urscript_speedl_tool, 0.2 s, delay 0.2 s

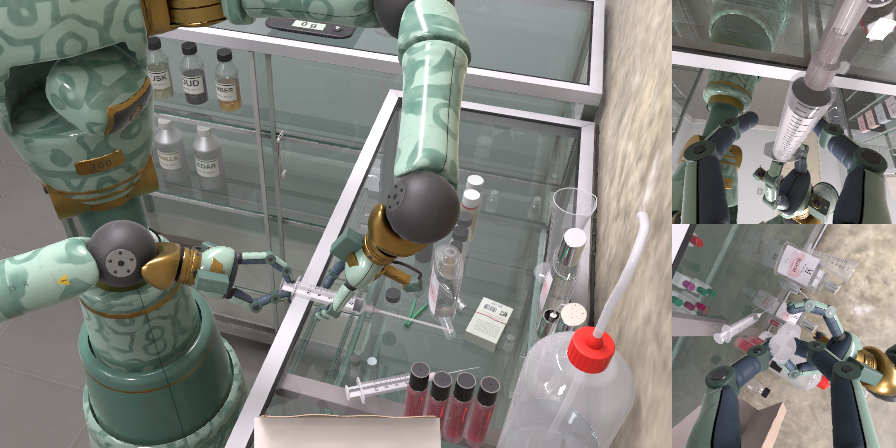R -52 541 479, 92 37 8, 30 -83 47, 4, tips 0 -8 97, 0 7 95. L -10 553 474, -53 84 10, -18 0 -98, 33, tips 0 22 96, 0 -22 97. Camera 643, 0 68 73, 100 0 0

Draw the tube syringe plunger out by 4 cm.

speedl(in_tool([0.000, 0.000, 0.000, 0.00, 0.00, 0.00]), a=5) # right
rq_move(255) # right
set_thumb([0.000, 0.006, -0.005]) # right
set_index([0.000, 0.004, 0.005]) # right
speedl(in_tool([-0.002, 0.004, -0.007, 0.02, 0.15, 0.02]), a=5) # left
rq_move(152) # left
set_thumb([0.000, 0.000, 0.000]) # left
set_index([0.000, 0.000, 0.000]) # left
